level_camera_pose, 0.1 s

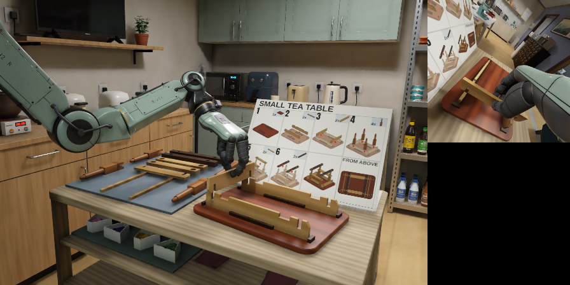R 57 285 923, 6 100 -6, 74 -8 -67, 3, tips 21 47 147, 30 68 150, 8 70 149, -14 52 68. Base. Camera 381, 0 22 98, 100 -2 0
R514571481506600494574492433003t500500500i500500500m500500500r500500500 B500500500

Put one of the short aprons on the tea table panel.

R514574481506600495575493434000t502511497i499492497m500495498
